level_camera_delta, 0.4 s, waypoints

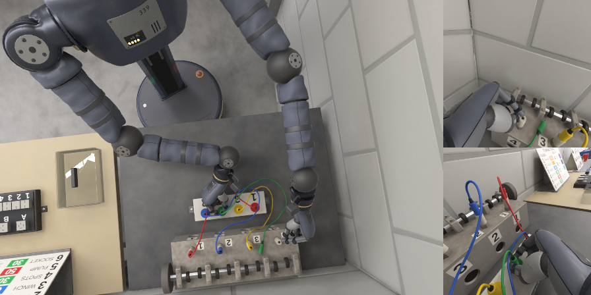R -2 988 -108, 35 70 -62, -89 4 -45, 1, tips 14 36 124, 16 59 126, 7 45 63, -10 43 56, -22 42 51. L 194 874 -182, -50 68 -54, -72 2 70, 0, tips 9 -47 121, 21 -46 124, 6 -44 69, -9 -41 62, -22 -40 56. Base. Camera 1056, 0 99 12, 100 0 0

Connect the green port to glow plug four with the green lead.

R499495504500495500506t500495499i500505500m500500500r500499500l500500500 L557488547503519473525t503528502i498471503m500500505r499500503l500500502 B500500500
